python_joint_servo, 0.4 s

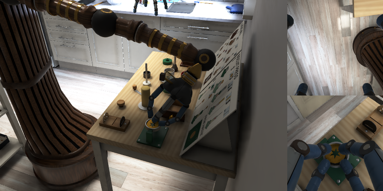R joints 11 77 92 13 57 104 83, 714 -583 975, -62 -32 -72, 12 86 -49, 31, tips 0 -24 179, 23 0 179, 1 27 179, -27 -1 179. L joints 60 101 -93 106 -81 84 -25, 662 345 1142, 0 0 -100, 35 -94 0, 195, tips 0 110 179, 110 0 179, 0 -110 179, -110 0 179. Torso joints 406. Base. Camera 719 -1293 1576, -6 82 -57, 100 6 -3
right.servo_j([0.195, 1.337, 1.601, 0.224, 0.997, 1.819, 1.446])
right.gripper.move(0.031)
right.move_thumb(0.000, -0.024, 0.179)
right.move_index(0.023, 0.000, 0.179)
right.move_middle(0.001, 0.027, 0.179)
right.move_ring(-0.027, -0.001, 0.179)
left.servo_j([1.053, 1.758, -1.630, 1.843, -1.408, 1.465, -0.442])
left.gripper.move(0.195)
left.move_thumb(0.000, 0.110, 0.179)
left.move_index(0.110, 0.000, 0.179)
left.move_middle(0.000, -0.110, 0.179)
left.move_ring(-0.110, 0.000, 0.179)
torso.move(0.406)
base.move(0.000, 0.000, 0.000)

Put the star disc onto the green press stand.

right.servo_j([0.210, 1.343, 1.646, 0.192, 0.952, 1.824, 1.463])
right.gripper.move(0.037)
right.move_thumb(0.000, -0.027, 0.179)
right.move_index(0.026, 0.000, 0.179)
right.move_middle(0.000, 0.030, 0.180)
right.move_ring(-0.032, 0.000, 0.180)
